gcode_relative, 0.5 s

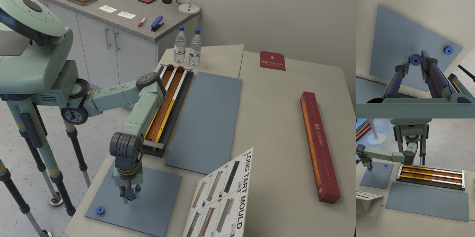R 494 -407 89, 0 0 -100, -99 -15 0, 26. Base. Camera 598 -910 933, 5 72 -69, 100 -1 5

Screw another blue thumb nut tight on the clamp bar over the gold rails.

G91 G1 X22.4 Y63.2 Z14.9 A0.1 B0.0 C42.6 S0.2
